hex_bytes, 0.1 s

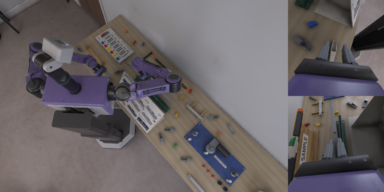R 54 1160 468, 53 68 -51, -69 1 -72, 14. L -319 1256 559, 51 76 -39, -60 0 -80, 42. Base. Camera 2102, -1 95 31, 100 1 0

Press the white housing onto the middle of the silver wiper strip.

80682486C7DD7EF80BFFF8008008008008008008E4800800800
